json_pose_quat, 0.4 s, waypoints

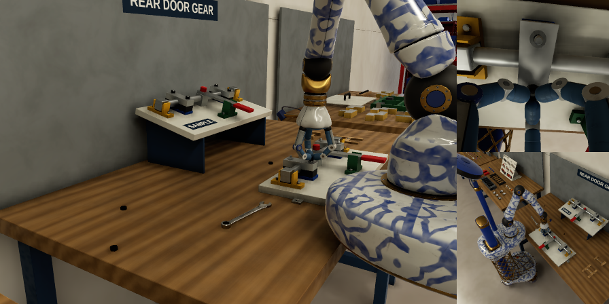R 359 -192 74, 0 0 -100, -41 -91 0, 8, tips 0 -12 131, 11 6 132, -10 5 131. Base. Camera -5 796 376, 52 -81 -26, -84 -54 0
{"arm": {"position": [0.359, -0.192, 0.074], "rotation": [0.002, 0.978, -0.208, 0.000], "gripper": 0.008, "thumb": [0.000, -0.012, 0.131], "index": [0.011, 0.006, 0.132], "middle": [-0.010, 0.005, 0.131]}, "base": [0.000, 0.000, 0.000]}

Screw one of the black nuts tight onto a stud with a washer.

{"arm": {"position": [0.359, -0.192, 0.073], "rotation": [0.004, 0.777, -0.629, 0.001], "gripper": 0.000, "thumb": [0.000, -0.009, 0.130], "index": [0.005, 0.002, 0.128], "middle": [-0.005, 0.002, 0.128]}}
